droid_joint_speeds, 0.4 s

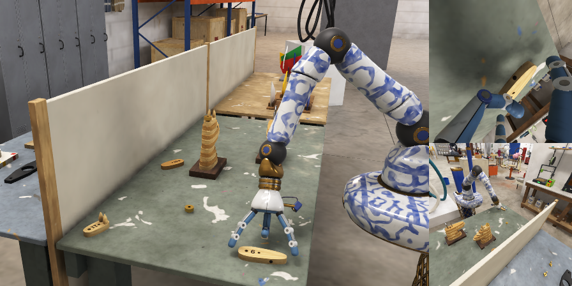R joints -5 44 22 116 46 20 -117, 424 287 9, -5 50 -86, -6 86 50, 123, tips 0 28 104, 78 45 143, -79 45 143. Torso joints 576. Base. Camera 310 1185 627, 26 -90 -35, -96 -28 3

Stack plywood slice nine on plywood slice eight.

[0.05, 0.09, 0.05, -0.01, 0.01, -0.08, -0.07, 0.14, 0.000, 0.000, -0.010, 0.000, 0.000, 0.000, 0.000, 0.000, 0.000, 0.000, 0.000, 0.000, 0.000]
